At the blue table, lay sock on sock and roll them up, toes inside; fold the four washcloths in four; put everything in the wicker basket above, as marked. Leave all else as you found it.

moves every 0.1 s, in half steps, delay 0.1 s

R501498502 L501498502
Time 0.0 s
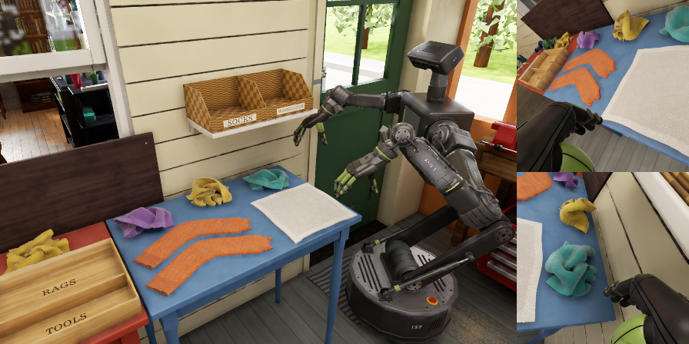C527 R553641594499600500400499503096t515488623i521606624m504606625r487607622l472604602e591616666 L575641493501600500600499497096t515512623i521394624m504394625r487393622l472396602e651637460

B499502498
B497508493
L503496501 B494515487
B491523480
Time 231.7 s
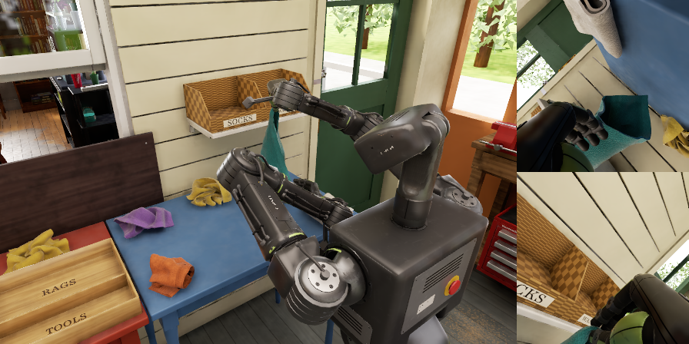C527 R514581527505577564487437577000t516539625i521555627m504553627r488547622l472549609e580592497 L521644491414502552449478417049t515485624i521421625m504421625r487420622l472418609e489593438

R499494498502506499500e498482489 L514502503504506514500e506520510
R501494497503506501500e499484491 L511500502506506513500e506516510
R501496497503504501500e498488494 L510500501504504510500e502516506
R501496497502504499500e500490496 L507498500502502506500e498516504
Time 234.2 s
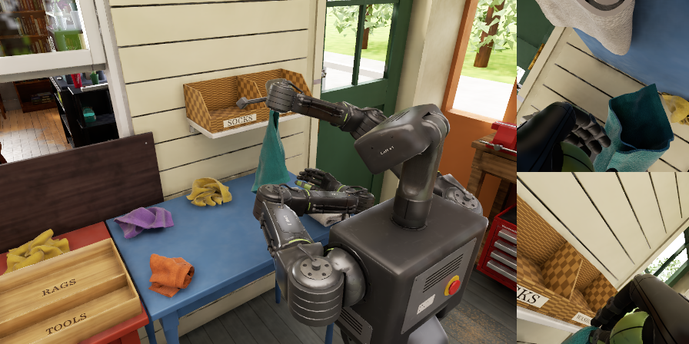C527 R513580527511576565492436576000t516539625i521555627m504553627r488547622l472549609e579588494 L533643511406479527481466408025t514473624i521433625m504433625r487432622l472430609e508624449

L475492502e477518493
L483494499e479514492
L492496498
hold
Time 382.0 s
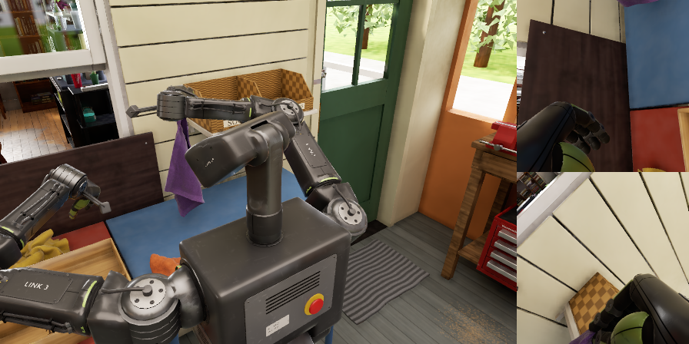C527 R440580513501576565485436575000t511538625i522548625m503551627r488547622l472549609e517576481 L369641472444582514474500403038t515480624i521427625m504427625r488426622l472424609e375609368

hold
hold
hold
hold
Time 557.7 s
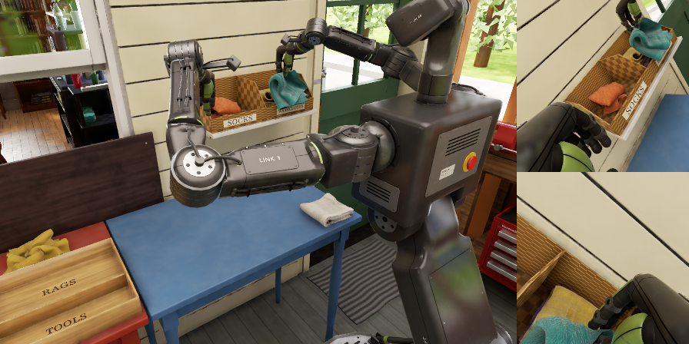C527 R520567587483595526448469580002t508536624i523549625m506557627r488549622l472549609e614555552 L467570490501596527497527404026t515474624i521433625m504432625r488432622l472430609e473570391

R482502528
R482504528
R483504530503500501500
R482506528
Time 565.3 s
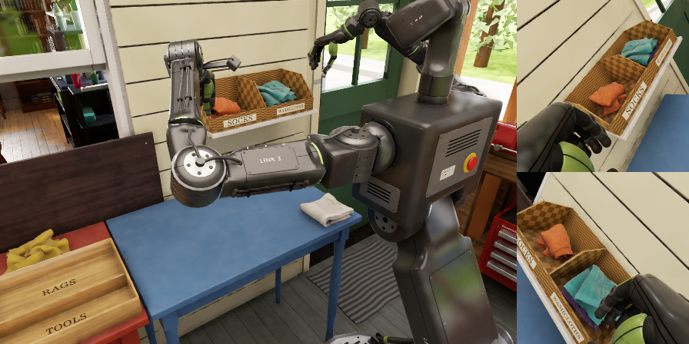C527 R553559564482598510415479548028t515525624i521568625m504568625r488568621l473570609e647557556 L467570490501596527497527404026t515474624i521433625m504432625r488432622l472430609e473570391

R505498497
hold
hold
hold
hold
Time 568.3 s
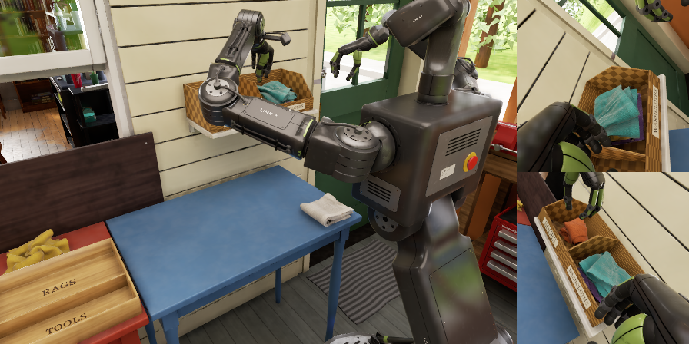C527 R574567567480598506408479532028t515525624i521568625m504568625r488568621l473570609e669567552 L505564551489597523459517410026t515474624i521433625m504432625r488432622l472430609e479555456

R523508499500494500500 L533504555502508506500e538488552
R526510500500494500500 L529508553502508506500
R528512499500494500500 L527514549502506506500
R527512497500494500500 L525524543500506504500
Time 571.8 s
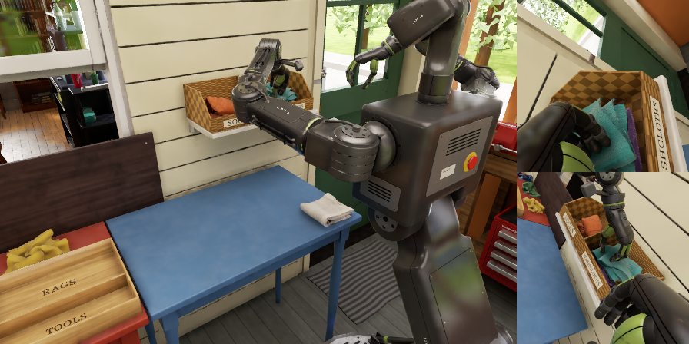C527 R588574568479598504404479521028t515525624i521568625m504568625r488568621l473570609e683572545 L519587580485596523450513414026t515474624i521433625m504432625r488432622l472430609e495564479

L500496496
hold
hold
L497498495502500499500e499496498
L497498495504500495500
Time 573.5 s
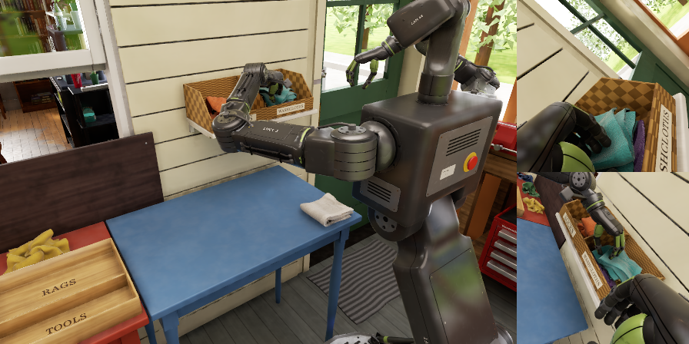C527 R588574568479598504404479521028t515525624i521568625m504568625r488568621l473570609e683572545 L517588579509585552457550425026t515474624i521433625m504432625r488432622l472430609e483580466

L497506495514504489500
L497504495512502490500
L497502495509500492500
L500500496
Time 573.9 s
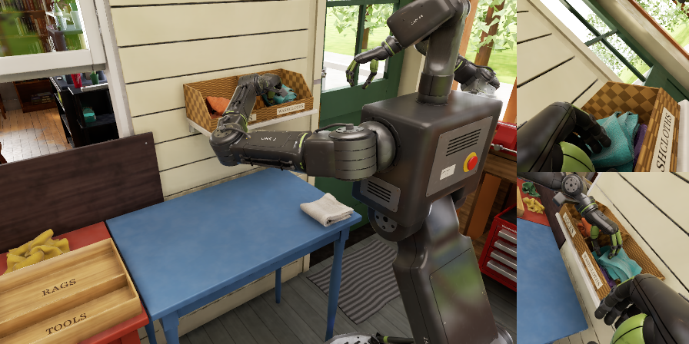C527 R588574568479598504404479521028t515525624i521568625m504568625r488568621l473570609e683572545 L516590578518578560461562432026t515474624i521433625m504432625r488432622l472430609e481587463

L500500496502500499500
hold
hold
hold
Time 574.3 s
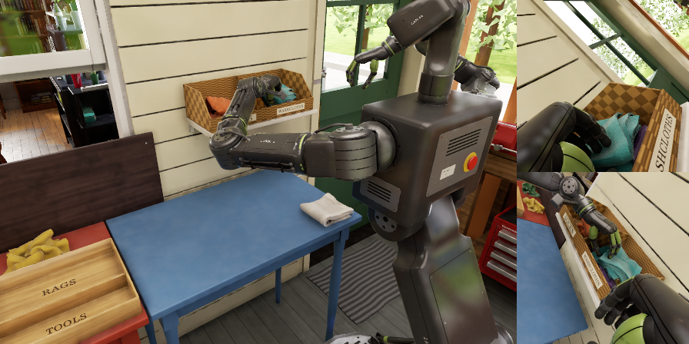C527 R588574568479598504404479521028t515525624i521568625m504568625r488568621l473570609e683572545 L516590578519576562462564433026t515473624i521433625m504432625r488432622l472430609e481589462

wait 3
L501498497
hold
Lt500502500i500498500m500499500r500498500l500499500
Lt500507500i500493500m500493500r500493500l500493500
L502496499502502499500
L504496502503502498500
L503496505m500499500
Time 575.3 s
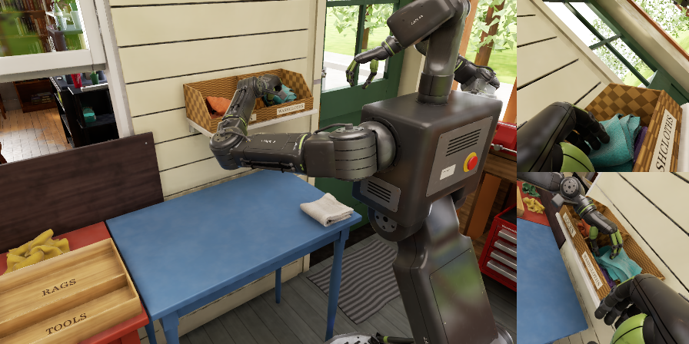C527 R588574567479598504404479521028t515525624i521568625m504568625r488568621l473570609e683572545 L517590579520576562462564434038t515479624i521426625m504426625r488426622l472424609e481589462

L504494507503500498500
L507494507
L507496507503500498500
L507496507e506496510
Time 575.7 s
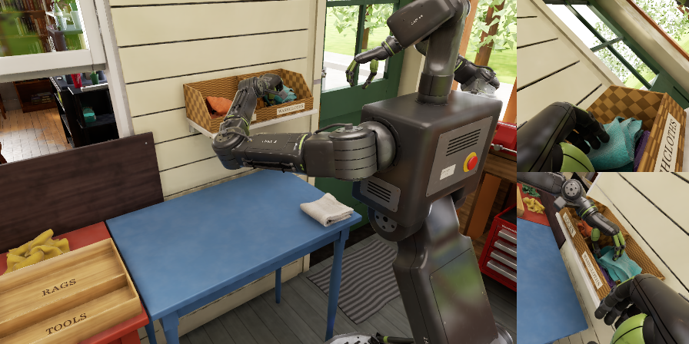C527 R588574568479598504404479521028t515525624i521568625m504568625r488568621l473570609e683572545 L518589581521574563462566435040t515480624i521426625m504426625r488425622l472423609e483590464

L507498507503500498500
L506496506
L505498504502500499500t501500501
L504496502503500501500
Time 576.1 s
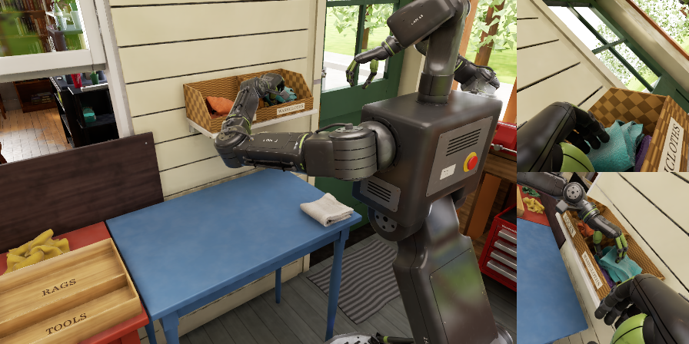C527 R588574568479598504404479521028t515525624i521568625m504568625r488568621l473570609e683572545 L519589583522573565463568436040t515481624i521426625m504426625r488425622l472423609e484589466

L503498501
hold
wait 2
Lt500497499i500501500m500502500r500502500l500502500
Lt500493499i500505500m500505500r500506500l500506500
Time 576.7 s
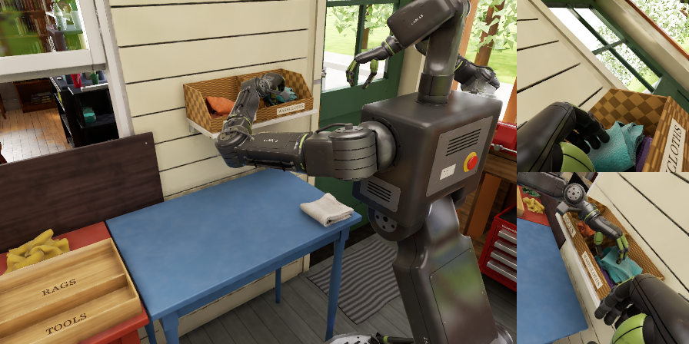C527 R588574568479598504404479521028t515525624i521568625m504568625r488568621l473570609e683572545 L520589584522572565463568437040t515481625i521426625m504426625r488425622l472423609e485590467

Lm500505500
Li500505500m500505500r500506500l500505500
Lt499497500i500505500m500506500r500506500l500505500
Lt499497500i500505500m500506500r500506500l500505500
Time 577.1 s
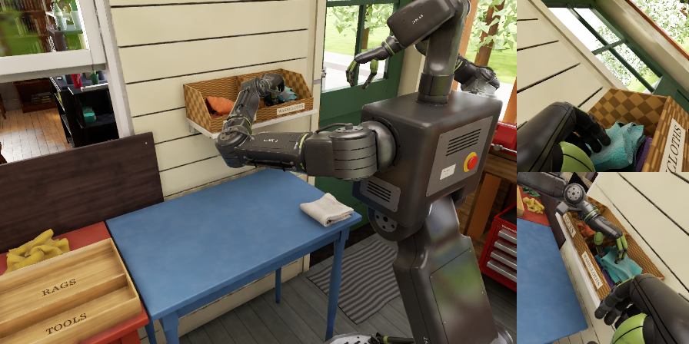C527 R588574568479598504404479521028t515525624i521568625m504568625r488568621l473570609e683572545 L520589584522572565463568437029t515475624i521431625m504432626r488432622l472430609e485590467

Lt500496500i500505500m500506500r500506500l500505500
Lt500496500i500506500m500506500r500506500l500505500
Lt500496500i500506500m500506499r500506499l500505500
Lt500495500i500506500m500507499r500506499l500505500
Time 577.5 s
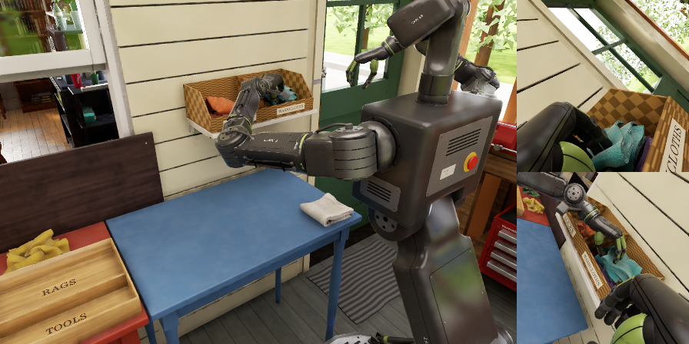C527 R588574568479598504404479521028t515525624i521568625m504568625r488568621l473570609e683572545 L520589584522572565463568437018t515472624i521438626m504439626r488441622l472437609e485590467

Lt500495500i500507500m500506500r500506500l500505500
Lt500494500i500507500m500506500r500505500l500505500
Lt500493499i500508499m500507499r500506500l500505500
Lt500491499i500509498m500508498r500506499l500505500
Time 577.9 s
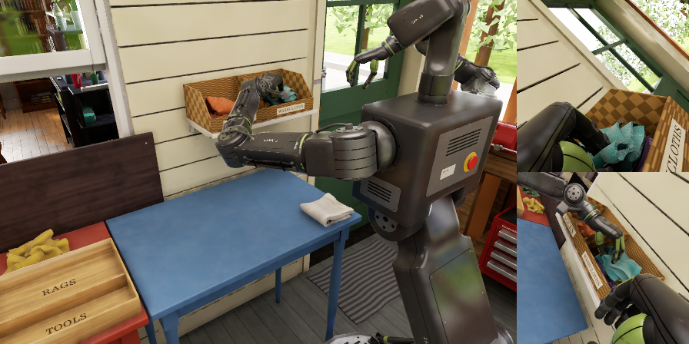C527 R588574568479598504404479521028t515525624i521568625m504568625r488568621l473570609e683572545 L520589584522572565463568437012t515470625i521443627m504444627r487446622l472443609e485590467

Lt500496499i500509498m500508499r500506499l500505500
Lt501494499i500505499m500504499l500506500
Lt502480494i499511496m501506496
Lt503468488i498517493m501509494
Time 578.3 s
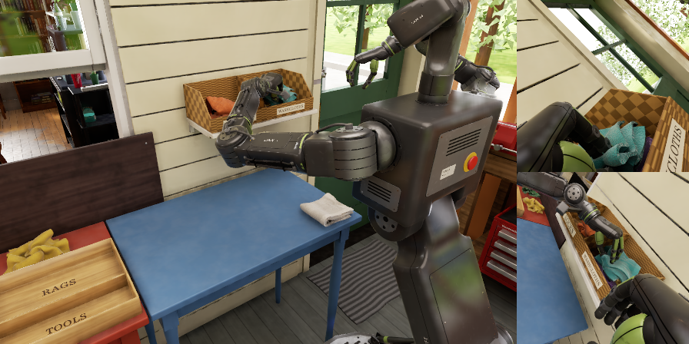C527 R589574568479598504404479521028t515525624i521568625m504568625r488568621l473570609e683572545 L520589584522572565463568437009t514471626i522447626m503448627r487451622l472450609e485590467

Lt505461484i497520491m501511494
L500500496t505463484
hold
L500502496m502512494
Li496519491
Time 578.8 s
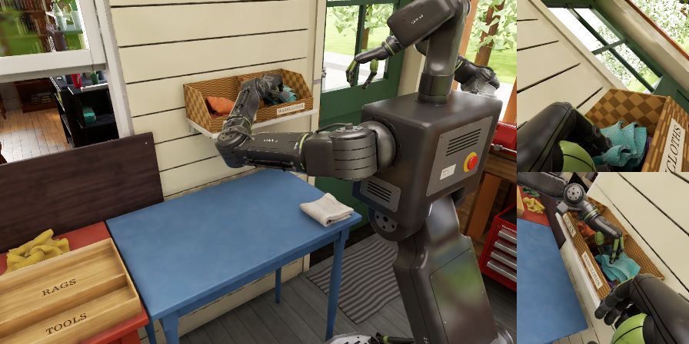C527 R588574568479598504404479521028t515525624i521568625m504568625r488568621l473570609e683572545 L520589584522572565463568437005t514468625i523448626m502448626r487451622l472451609e485590467

L500502496t505464484
Li497520491
L498502497i498521491
Lt506464484
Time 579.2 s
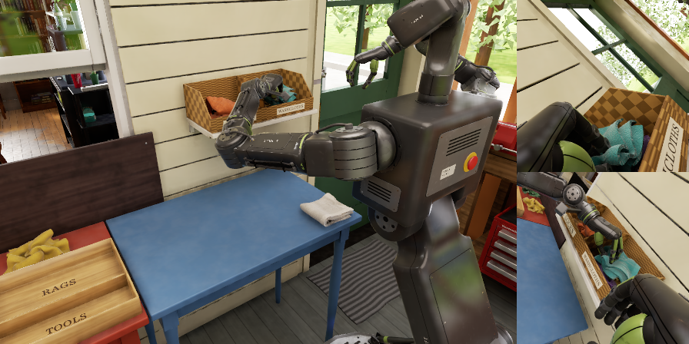C527 R588574568479598504404479521028t515525624i521568625m504568625r488568621l473570609e683572545 L520589584522572566463568437005t513467625i520447626m501448626r487451622l472451609e485590466

hold
Lt505463484m504512494
hold
hold
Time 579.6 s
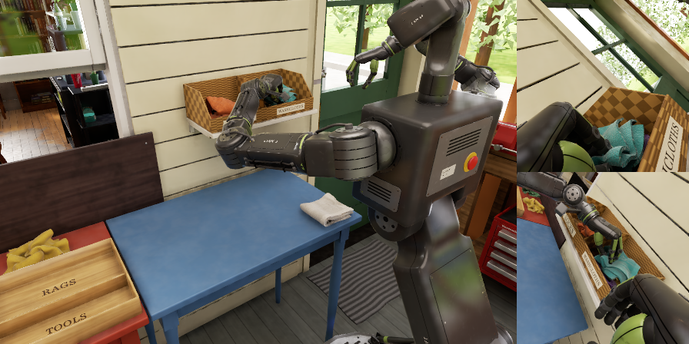C527 R589574568479598504404479521028t515525624i521568625m504568625r488568621l473570609e683572545 L520590584522572566463568437004t514468625i522449626m504448627r487451622l472451609e485590466

Lt505463484m501513494
hold
hold
hold
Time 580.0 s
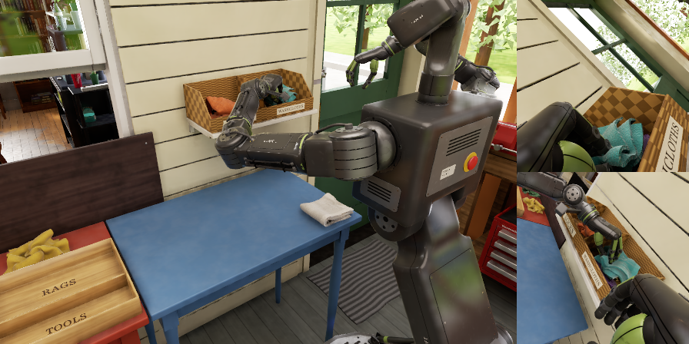C527 R589574568479598504404479521028t515525624i521568625m504568625r488568621l473570609e683572545 L520590584522572566463568437004t514468625i522449626m501449627r487451622l472451609e485590466

hold
L500494496
L500490496499502498500
L498484494499504498500
L498480494500504500500
L497478492498504501500
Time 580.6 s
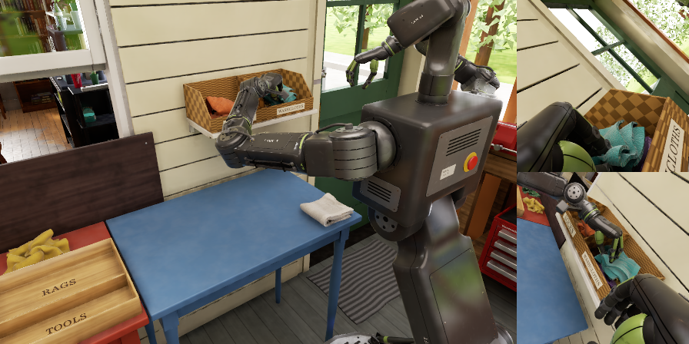C527 R588574568479598504404479521028t515525624i521568625m504568625r488568621l473570609e683572545 L520588583524573565462568437004t514468625i522449626m501449627r487451622l472451609e485589467

L497478492498504501500
L498480494
L500486493500502500500
hold
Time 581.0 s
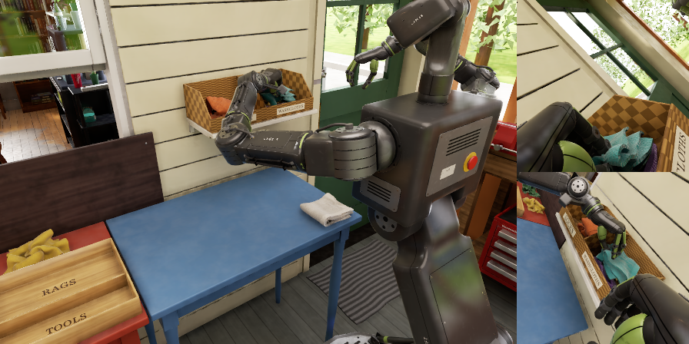C527 R588574568479598504404479521028t515525624i521568625m504568625r488568621l473570609e683572545 L519584583524573563460567438004t514468625i522449626m501449627r487451622l472451609e485588467

L500494496
L498496497
hold
hold
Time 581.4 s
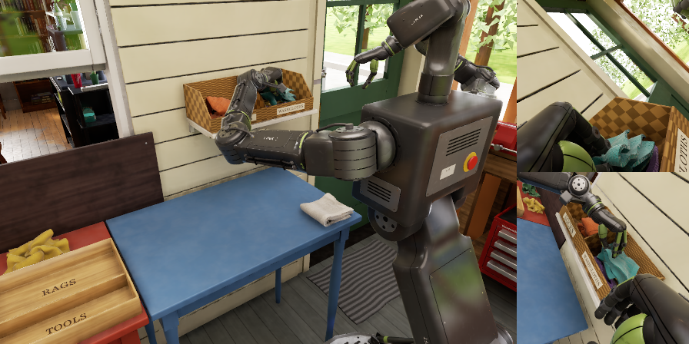C527 R588574568479598504404479521028t515525624i521568625m504568625r488568621l473570609e683572545 L519584583525574563460567438004t514468625i522449626m501449627r487452622l472451609e485587467

hold
L501496497503500498500t505465485i497519491m504511494r500501500l500499500
L501496497505500497500t503477492i499508497m503503497r500495500l499494501
L501498497507500496500t501494498i499495499m501493498r500490500l499488501
L500496496508500495500t500502499i499490499m500491498r500487500l500489500
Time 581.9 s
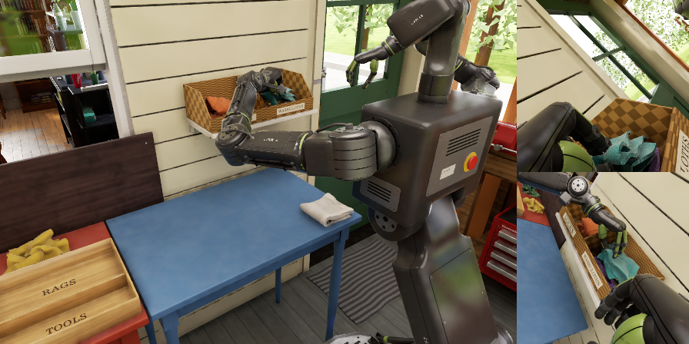C527 R588574568479598504404479521028t515525624i521568625m504568625r488568621l473570609e683572545 L520583583526571565461570440007t515467625i522445627m504444627r487447622l472445610e485589467

L499494498508500495500i498490498m500491498r501490500
L499496498506500498500t500503499i499493498m500494499l501494499
Lt500502500i499497500m500498500
L500498496502500499500t500501500i500501501m500501501l500497500
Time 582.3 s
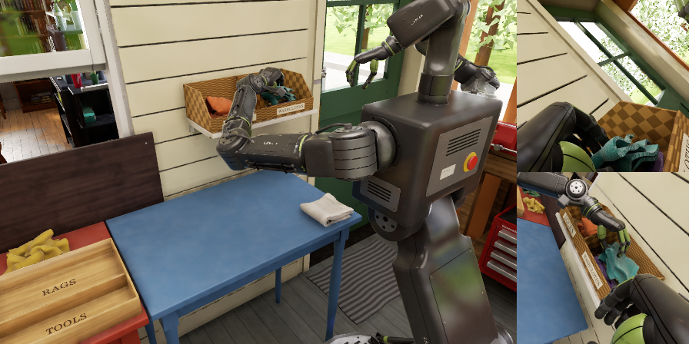C527 R588574568479598504404479521028t515525624i521568625m504568625r488568621l473570609e683572545 L520583583528568568462573443019t515469624i521435624m504436625r488437622l473436609e485592467

L500498496t500495499i500499500m500500501r500502500l500501500
Lt501487497i500503499m500501499l500502500
Lt501483495i500505498m500503498r500502500
Lt501488497
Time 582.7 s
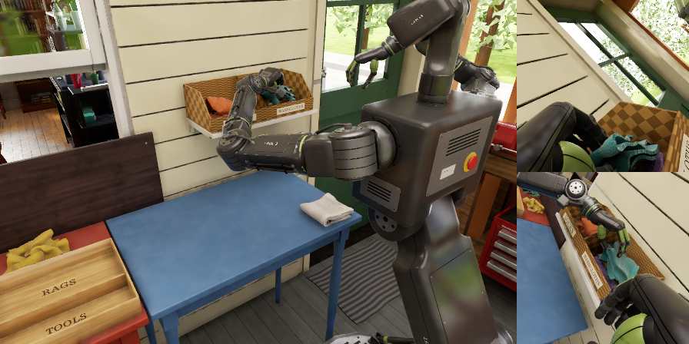C527 R588574568479598504404479521028t515525624i521568625m504568625r488568621l473570609e683572545 L520583583528567568463573443011t516463623i521436625m504437625r488438622l473436609e485592467

Lt501494498i500503499l500501500
Lt501496499m500501500r500501500
L501496497t501498499i500502500
L501494497t500504500i500499500m500499500r500497500l499497500
L502494499t500511502i500497501m500496501r500493500l499493500
L502492499t499513502i500496501m500495501r500492500l500492500
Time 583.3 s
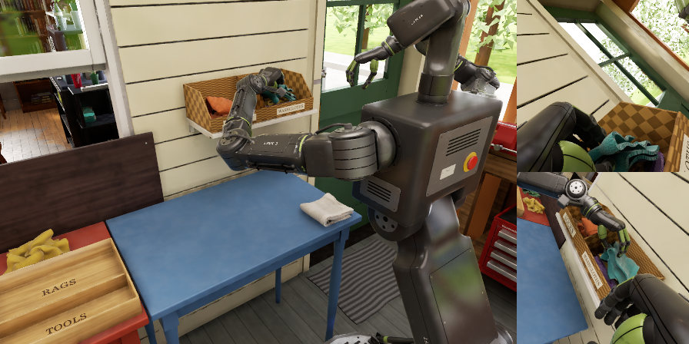C527 R588574568479598504404479521028t515525624i521568625m504568625r488568621l473570609e683572545 L520582583528567568463573443012t516463623i521436625m504436625r488438622l472436609e486592467

L503492498t499511501
L503492498t500505500i500498500m500498500
L502492499t500501500
hold
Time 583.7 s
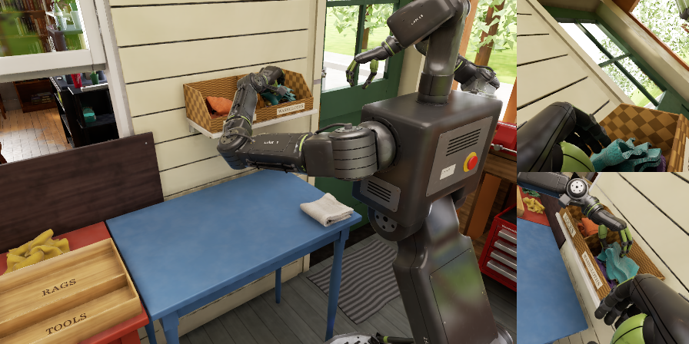C527 R588574568479598504404479521028t515525624i521568625m504568625r488568621l473570609e683572545 L520582584528567568463573443028t515475624i521432626m504432626r488431622l473429609e486591468

hold
hold
L503498493
L504498491
L504496488
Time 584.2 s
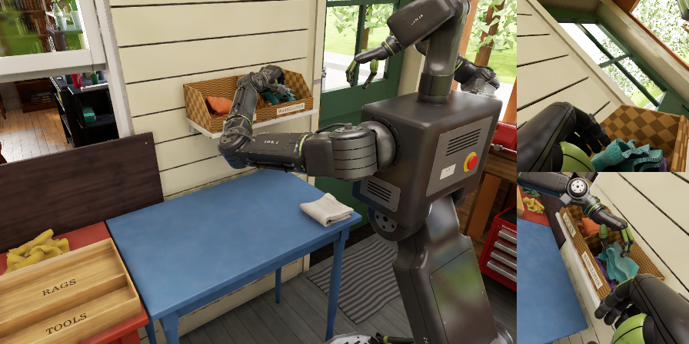C527 R588574568479598504404479521028t515525624i521568625m504568625r488568621l473570609e683572545 L521581584528567568463573443028t515475624i521432625m504432625r488431622l473429609e486591468

L506494487
L506492487500502500500
L506490487
L505488490500504500500
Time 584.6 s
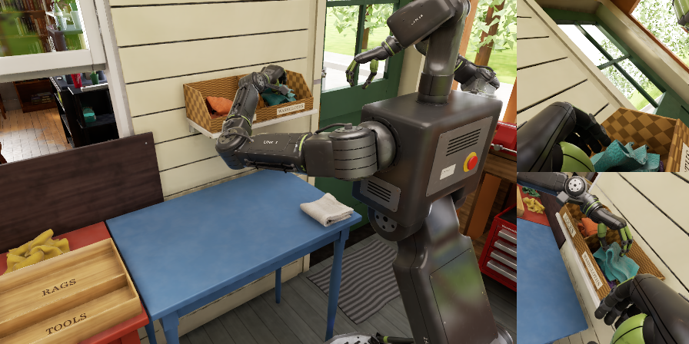C527 R588574568479598504404479521028t515525624i521568625m504568625r488568621l473570609e683572545 L522580582529567568462573443028t515475624i521432625m504432625r488431622l473429609e484590466

L506488491500504500500
L506488494
L504490495500502500500
hold
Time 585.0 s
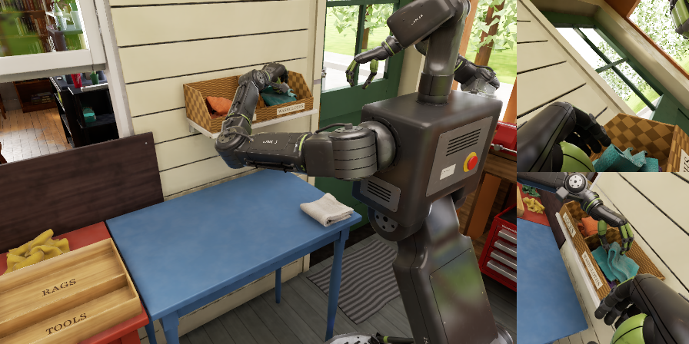C527 R588574568479598504404479521028t515525624i521568625m504568625r488568621l473570609e683572545 L523578581530568568461573444028t515475624i521432625m504432625r488431622l473429609e485590467

hold
L500498496
hold
Lt500495500i500505500m500505500r500506500l500505500
L501498497498500501500
L501498497497500502500t500495500i500505500m500505500r500506500l500505500
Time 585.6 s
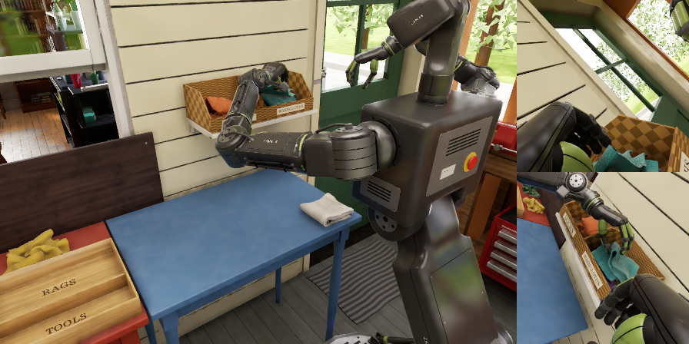C527 R588574568479598504404479521028t515525624i521568625m504568625r488568621l473570609e683572545 L523578581530568567461573444021t515471624i521435625m504435625r488435622l473433609e485589467

L500498496497500502500t500496500i500505500m500505500r500506500l500505500
L500498496495500503500t500496500i500505500m500505500r500506500l500505500
L500498496494500506500t500496500i500506500m500506500r500506499l500505500
L501498497494500506500t500496500i500506500m500506500r500506499l500505500
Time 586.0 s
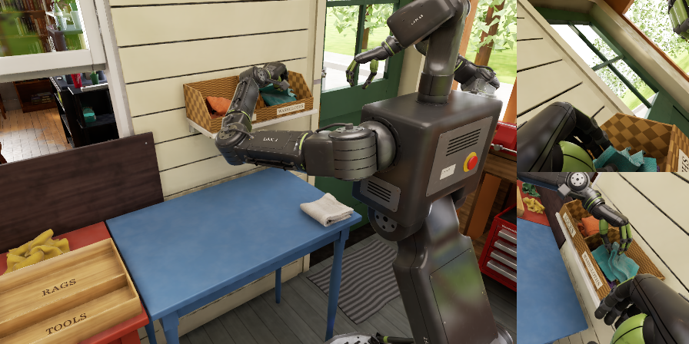C527 R588574568479598504404479521028t515525624i521568625m504568625r488568621l473570609e683572545 L523578581529571565459570441012t515467624i521441626m504441626r488442622l473438609e485588467

L499500498495500503500t500496500i500506500m500506500r500505500l500505500e500484504
Lt500495500i500507500m500506500r500504500l500505500
L500498496498500501500t500495500i500507499m500507499r500505500l500505500
Lt500493499i500508498m500507499r500505500l500505500
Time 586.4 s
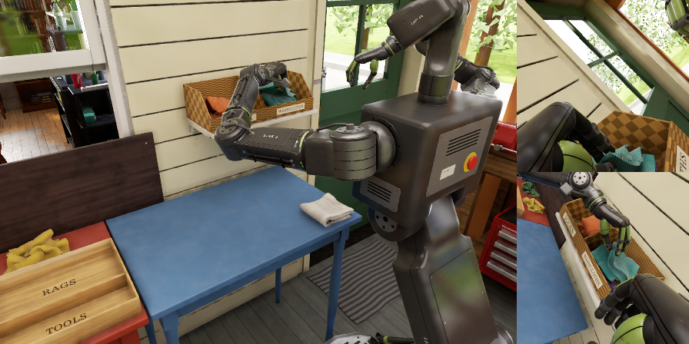C527 R589574568479598504404479521028t515525624i521568625m504568625r488568621l473570609e683572545 L523579581527573562457567439004t515465625i521446626m504447626r488448622l473444609e484585468

Lt500491497m501504498r500504500l500506500
Lt501478492i499513495m501507496
Lt503467486i498518492m501510494
Lt503464484i497520491m501511494
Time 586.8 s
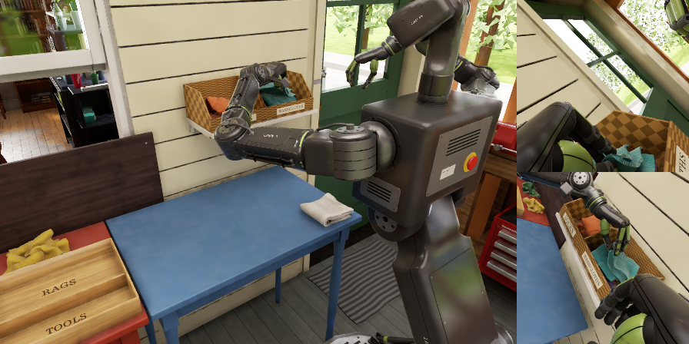C527 R588574568479598504404479521028t515525624i521568625m504568625r488568621l473570609e683572545 L523579581527574562457567439000t515464625i521449626m504449626r488453622l473451609e484585468

hold
hold
L498498494
L496498490500502500500
L492498488500504500500
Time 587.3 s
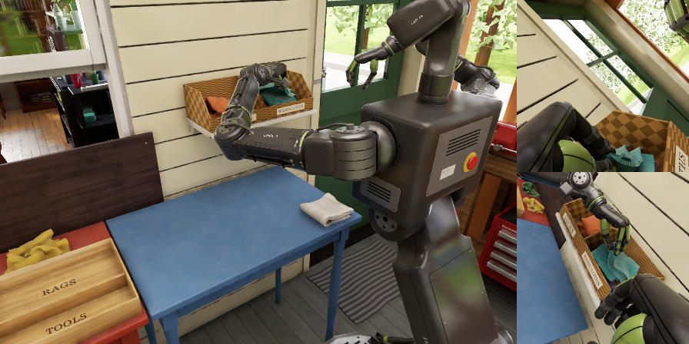C527 R588574568479598504404479521028t515525624i521568625m504568625r488568621l473570609e683572545 L523579580527574562457567439000t515463625i521448626m505449626r488453622l473451609e484585467

L491498487502504499500
L490500485502504499500
L489502483500506500500
L486502483500506500500
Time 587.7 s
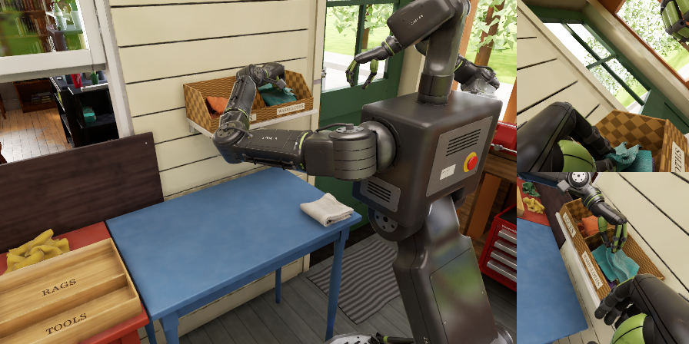C527 R588574568479598504404479521028t515525624i521568625m504568625r488568621l473570609e683572545 L521579578530573561455567441000t515463625i521448626m505449626r488453622l473451609e483587466

L486502483500506500500
L486502483498506501500
L488502484499506503500
L489502486499506503500
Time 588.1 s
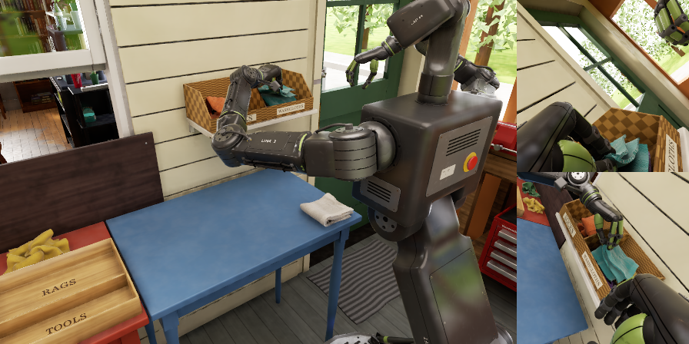C527 R588574568479598504404479521028t515525624i521568625m504568625r488568621l473570609e683572545 L519580575531574560452566443000t515463625i521448626m505449626r488453622l473451609e483588465

L489504486499504503500
L489504486499504503500
L490504488498504501500
L491502489498502501500
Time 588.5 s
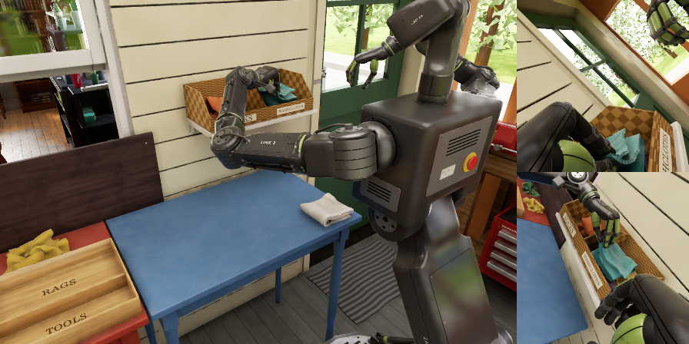C527 R588574568479598504404479521028t515525624i521568625m504568625r488568621l473570609e683572545 L517582573532575558449565444000t515463625i521448626m505449626r488453622l473451609e482589463

L495502492
hold
hold
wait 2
L498500497498502504500
